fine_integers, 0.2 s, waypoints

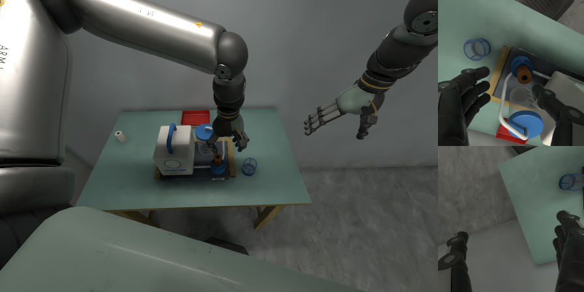R 534 -237 259, 0 0 -100, 0 100 0, 126, tips 0 -75 145, 23 74 147, 0 74 147, -23 74 147. L 453 75 176, 0 -1 -100, -56 83 -1, 63, tips 0 41 145, 23 -39 147, 0 -40 147, -23 -39 146. Base. Camera 127 18 617, 58 15 -80, 25 -97 0
53370,-23739,25912,-6,-31396,-13,12610,0,-7533,14508,2303,7366,14673,0,7366,14673,-2303,7366,14673,45341,7539,17610,-9219,30017,-186,6275,0,4089,14492,2303,-3939,14657,0,-3957,14675,-2303,-3895,14633,0,0,0

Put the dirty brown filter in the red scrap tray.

53385,-23653,25923,-5,-31398,2,12610,0,-7528,14510,2303,7360,14675,0,7360,14675,-2303,7360,14675,44593,10178,16038,-9383,30027,-105,6206,0,4047,14489,2303,-3965,14700,0,-4008,14674,-2303,-3903,14626,0,15,-3
